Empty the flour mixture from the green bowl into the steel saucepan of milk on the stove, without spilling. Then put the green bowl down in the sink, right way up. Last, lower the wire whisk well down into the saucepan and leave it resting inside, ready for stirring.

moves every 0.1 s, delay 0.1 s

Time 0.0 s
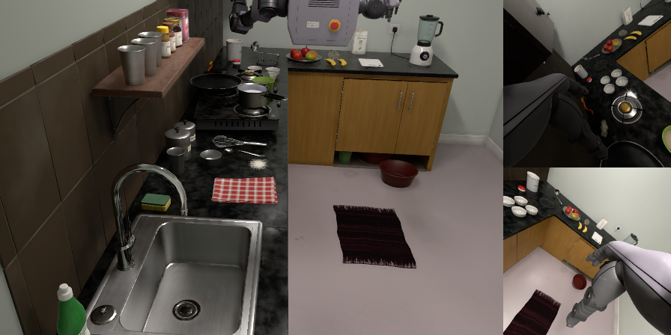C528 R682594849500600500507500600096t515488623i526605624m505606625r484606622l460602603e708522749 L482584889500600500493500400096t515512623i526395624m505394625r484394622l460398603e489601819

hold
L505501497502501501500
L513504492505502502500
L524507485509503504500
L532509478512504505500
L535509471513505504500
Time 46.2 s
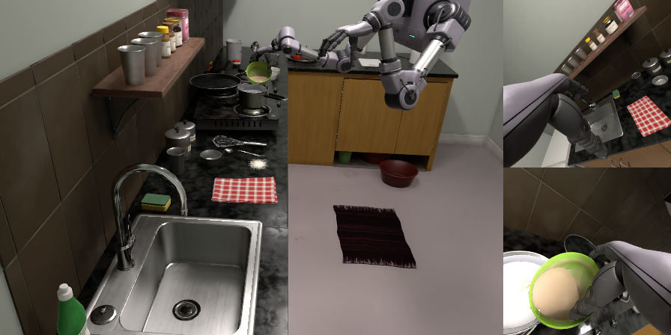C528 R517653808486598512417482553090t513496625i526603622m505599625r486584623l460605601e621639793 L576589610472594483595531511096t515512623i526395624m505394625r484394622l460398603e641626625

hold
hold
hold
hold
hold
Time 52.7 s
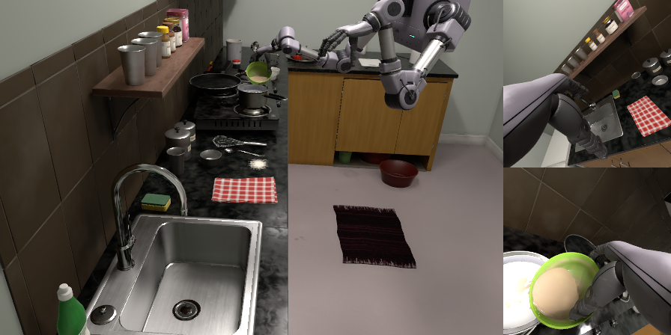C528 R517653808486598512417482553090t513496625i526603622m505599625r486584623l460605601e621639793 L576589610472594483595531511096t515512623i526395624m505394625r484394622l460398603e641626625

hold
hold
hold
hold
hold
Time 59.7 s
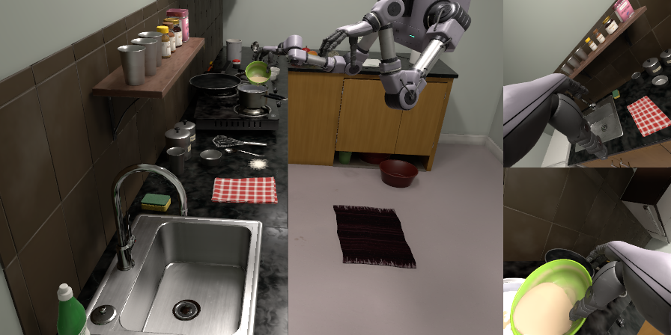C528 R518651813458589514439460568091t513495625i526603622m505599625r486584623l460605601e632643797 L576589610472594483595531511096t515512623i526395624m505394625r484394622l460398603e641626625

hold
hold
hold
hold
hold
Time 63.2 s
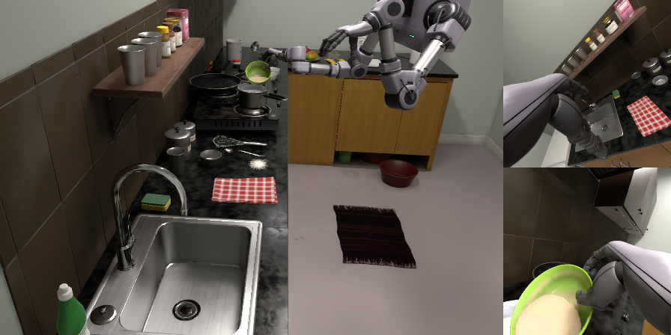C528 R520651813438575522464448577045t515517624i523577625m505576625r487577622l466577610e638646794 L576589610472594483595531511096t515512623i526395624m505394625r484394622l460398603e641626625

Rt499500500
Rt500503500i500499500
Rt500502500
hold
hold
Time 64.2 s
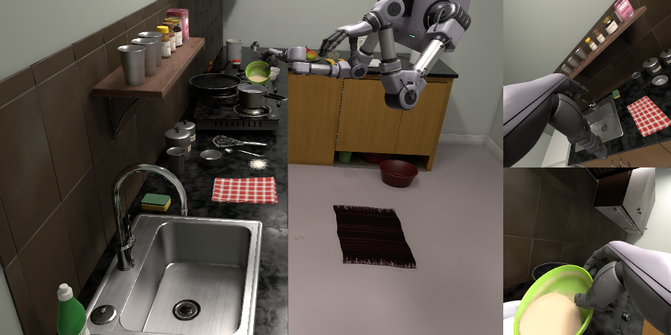C528 R520651813438575522464448577044t515517624i523576626m505576625r487577622l466577610e638646794 L576589610472594483595531511096t515512623i526395624m505394625r484394622l460398603e641626625

hold
hold
hold
Ri500499500l500501500
R500500500500502502500t500504500i500496500m500496500r500496500l500498500
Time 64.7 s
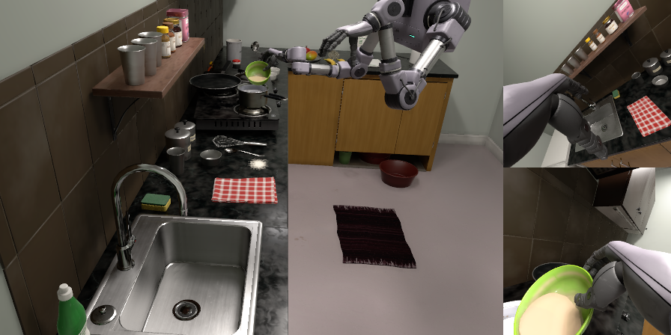C528 R520651813438575522464448577044t515517624i523576626m505576625r487577622l466577610e638646794 L576589610472594483595531511096t515512623i526395624m505394625r484394622l460398603e641626625

R501500500500503504500t500505500i499495500m500495500r500495500l501497500
R502501500500504506500t500505500i500495500m500495500r500495500
R502501501500505507500t500501500i500499500m500499500r500496500l501497500
R502500501500506508500t500509498i500495499m500498499l501496500
R502500501500507509500t501521494i499489497m500494498
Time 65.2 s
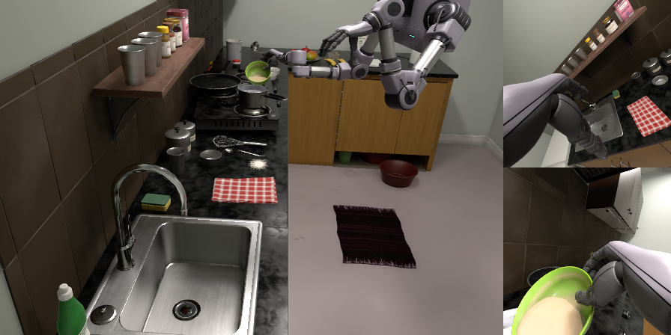C528 R520651814432568527476445580032t515523624i523571625m505571625r487570622l467572610e638647792 L576589610472594483595531511096t515512623i526395624m505394625r484394622l460398603e641626625

R502500502500507509500t502528491i499485496m500492498
R501500502499506508500t502519494
R501500502499506508500t499482505i501508503m500503502
R501499502500506509500t498476506i501511503
R501499503500506509500t498476505i501511502
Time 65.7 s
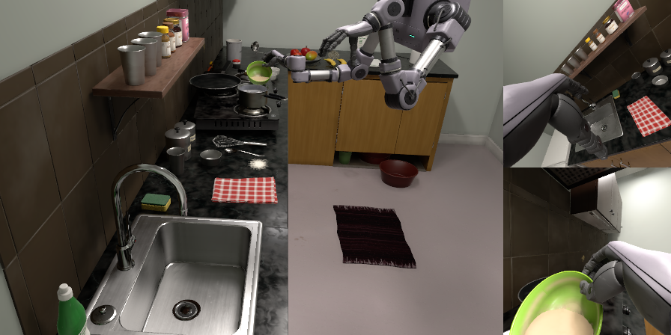C528 R521651815426557535495443582024t516528624i522568626m505567625r487570622l467571610e638647789 L576589610472594483595531511096t515512623i526395624m505394625r484394622l460398603e640626625

R500499503500506509500t499494501i500502500m500502500
R500499502500506508500t500503500
R500500502499506507500t500505499
R500500502499505506500i500499500
R500499502500504505500
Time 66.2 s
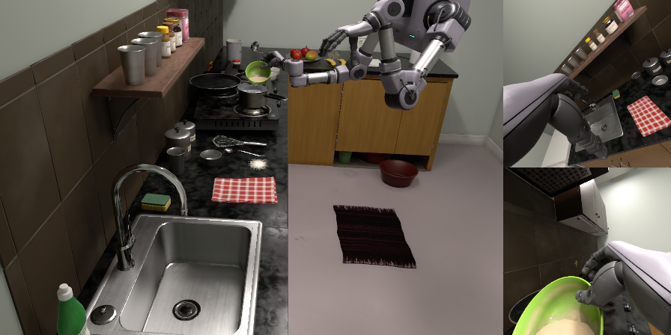C528 R521650816422547542511445583031t515524624i523570626m505569625r487570622l467571610e635647787 L576589610472594483595531511096t515512623i526395624m505394625r484394622l460398603e641626625

hold
R500500500
hold
hold
hold
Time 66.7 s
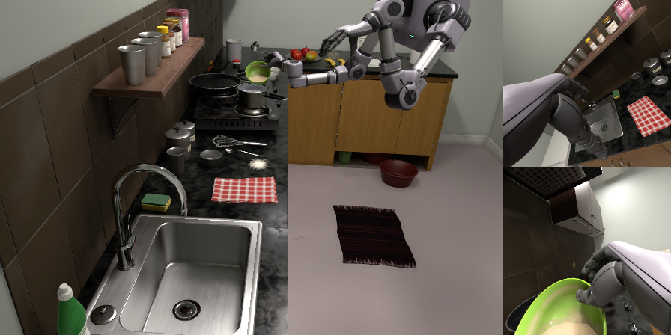C528 R521649817422545544514445582031t515524624i523570626m505569625r487570622l467571610e634646787 L576589610472594483595531511096t515512623i526395624m505394625r484394622l460398603e641626625

hold
hold
hold
hold
hold
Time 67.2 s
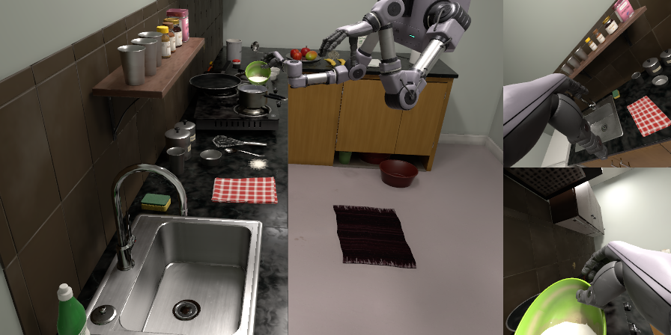C528 R521649817422545544514445582031t515524624i523570626m505569625r487570622l467571610e634646787 L576589610472594483595531511096t515512623i526395624m505394625r484394622l460398603e641626625

hold
hold
hold
hold
hold
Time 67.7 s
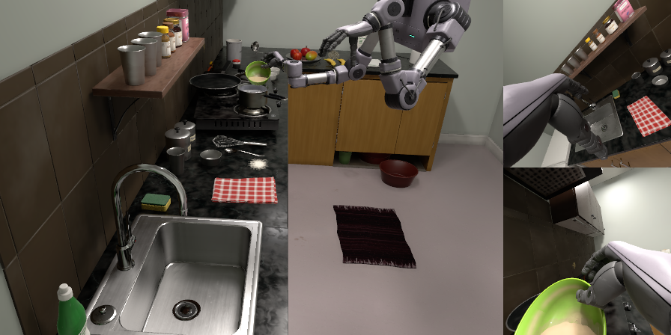C528 R521649817422545544514445582031t515524624i523570626m505569625r487570622l467571610e634646787 L576589610472594483595531511096t515512623i526395624m505394625r484394622l460398603e641626625

hold
hold
hold
hold
hold
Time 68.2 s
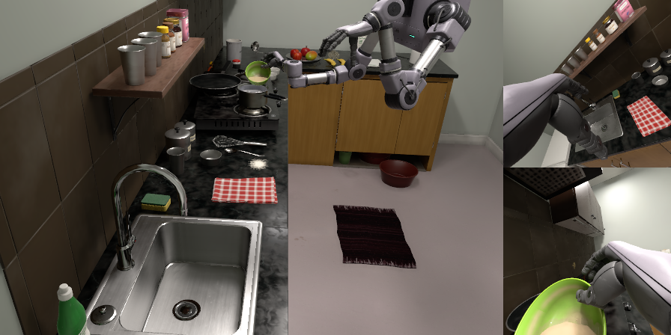C528 R521649817422545544514445582031t515524624i523570626m505569625r487570622l467571610e634646787 L576589610472594483595531511096t515512623i526395624m505394625r484394622l460398603e641626625

hold
hold
hold
hold
hold
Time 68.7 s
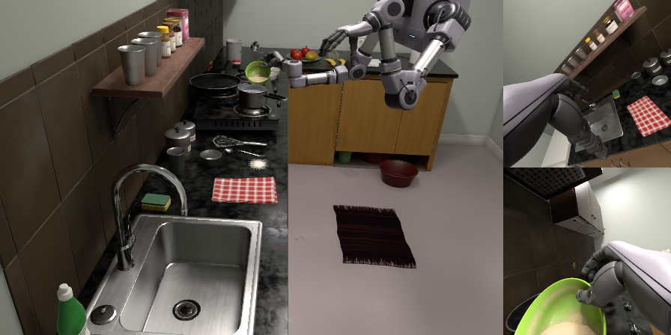C528 R521649817422545544514445582031t515524624i523570626m505569625r487570622l467571610e634646787 L576589610472594483595531511096t515512623i526395624m505394625r484394622l460398603e641626625

hold
hold
hold
hold
hold
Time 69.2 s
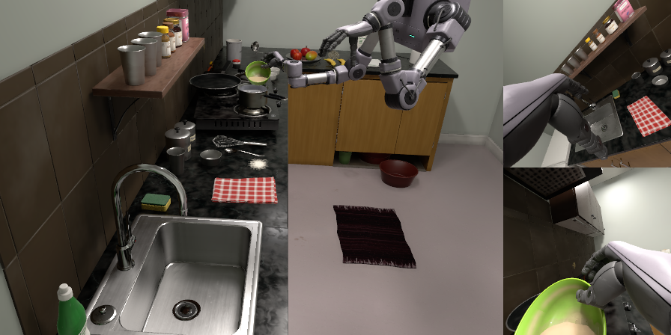C528 R521649817422545544514445582031t515524624i523570626m505569625r487570622l467571610e634646787 L576589610472594483595531511096t515512623i526395624m505394625r484394622l460398603e641626625

hold
hold
hold
Rt500502500i500496500m500497500r500497500l501497500
R499501499500501501500t500504500i499494500m500495500r500495500l501495500
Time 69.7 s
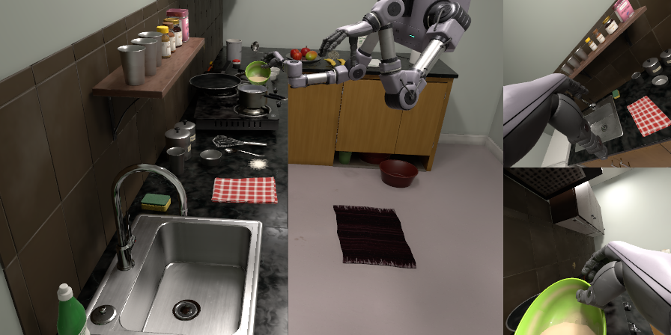C528 R521649817422545544514445582030t515524624i522569626m505569625r487569622l467570610e634646787 L576589610472594483595531511096t515512623i526395624m505394625r484394622l460398603e641626625

R498501498500502501500t500504500i499494500r500495500l501495500
R497501497500503501500t500504500i499494500m500495500r500495500l501494500
R497500497499503501500t500504500i499494500m500495500r500495500l501494500
R497500497499503501500t500504500i499494500m500495500r500495500l501493500
R498501497500502501500t500504500i499493499m500495500r500495500l501493499
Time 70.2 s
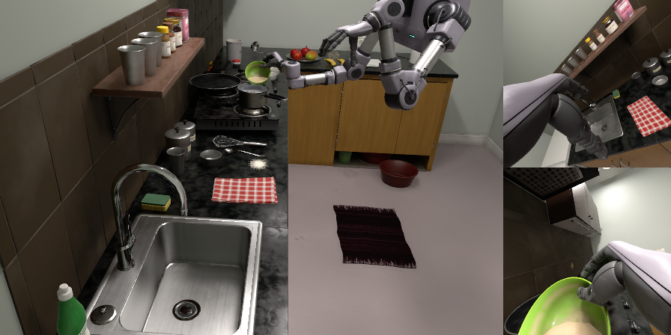C528 R520650815424544547519446582015t515530624i521559626m505561625r488561622l469560610e631646784 L576589610472594483595531511096t515512623i526395624m505394625r484394622l460398603e640626625

R498501498500502502500t500504500i499493499m500495500r500495500l501493499
R498501499500502501500t500505500i499494500m500495500r500494500l501494500
R498500499500502501500t500505500m500495500r500494500
Rt500503500m500495500r500495500
Rt501508498i500495498m500499499r500494500l501497500
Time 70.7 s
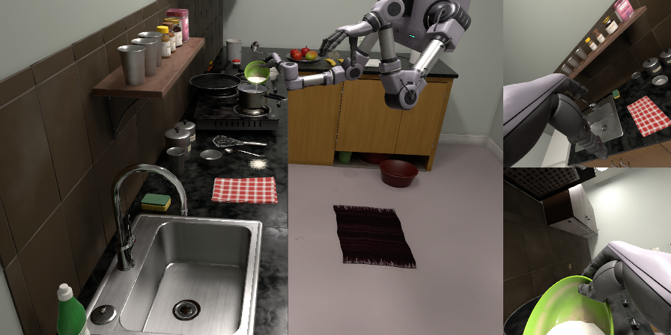C528 R519650815424542549523446581003t515535625i521552626m505554625r489553622l471553610e629645782 L576589610472594483595531511096t515512623i526395624m505394625r484394622l460398603e640626625

Rt502520492i499488495m500497497l501497500
Rt503523490i499487494m500497497
Rt503523490i499486494m500495498
Rt503525489i498482492m500495498r500498499l500498500
Rt503526488i498481491m500494498r500494497
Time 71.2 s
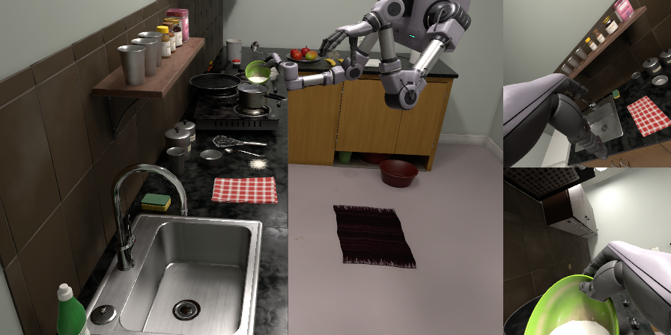C528 R519650815424542549523446581000t515539623i521552626m505551624r489549622l471549610e629645782 L576589610472594483595531511096t515512623i526395624m505394625r484394622l460398603e641626625

Rt504527488i498480491
Rt504528487
Rt504529486r500496498
Rt505530485i498480490m500494497
Rt505531485i498479490
